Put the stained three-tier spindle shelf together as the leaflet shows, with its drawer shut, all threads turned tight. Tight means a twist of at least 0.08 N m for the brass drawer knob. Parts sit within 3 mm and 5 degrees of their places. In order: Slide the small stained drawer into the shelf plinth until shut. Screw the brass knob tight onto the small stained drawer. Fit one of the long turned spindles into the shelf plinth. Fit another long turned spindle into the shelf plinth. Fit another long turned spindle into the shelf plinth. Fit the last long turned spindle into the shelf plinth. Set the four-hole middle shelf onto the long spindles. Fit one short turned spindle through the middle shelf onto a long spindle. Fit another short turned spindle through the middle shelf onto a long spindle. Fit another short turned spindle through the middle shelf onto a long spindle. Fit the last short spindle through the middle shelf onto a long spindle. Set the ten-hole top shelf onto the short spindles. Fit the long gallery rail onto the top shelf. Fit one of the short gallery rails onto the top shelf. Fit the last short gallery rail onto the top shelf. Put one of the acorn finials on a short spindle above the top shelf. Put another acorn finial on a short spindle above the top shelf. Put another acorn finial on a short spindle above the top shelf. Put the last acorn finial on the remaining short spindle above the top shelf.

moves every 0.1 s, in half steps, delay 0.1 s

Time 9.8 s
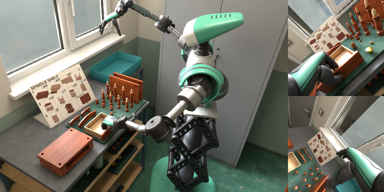C535 R453639612501600500401501514096t515488623i521606624m504606625r487607622l472604602e537633652 L453766540474594523571534438014t515476624i521447625m504448626r488447622l472446610e523687452

Lm500499499
Lt501489498i499508498m500502500r500503500l500502500
hold
Lt501489498i500510497
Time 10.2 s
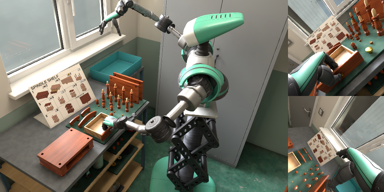C535 R454639612501600500401501514096t515488623i521606624m504606625r487607622l472604602e537633652 L454766540474594523571534438010t515473624i520447626m504448624r487452622l473450610e523687452

Lt501487497i500511496m500502499
Lr501502499
Lt501485496i499512495
L502496501t501482495i498512495m500502499
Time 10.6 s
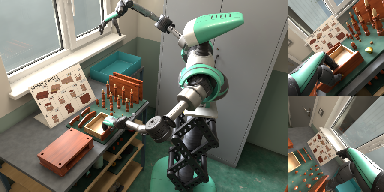C535 R454639612501600500401501514096t515488623i521606624m504606625r487607622l472604602e537633652 L454766540474594523571534438009t516473624i522448626m504450624r488453622l472451610e523687452

L502488501t501481495i498512495r500502499
L500470500
L500446500502500501500l500501499
L500434500
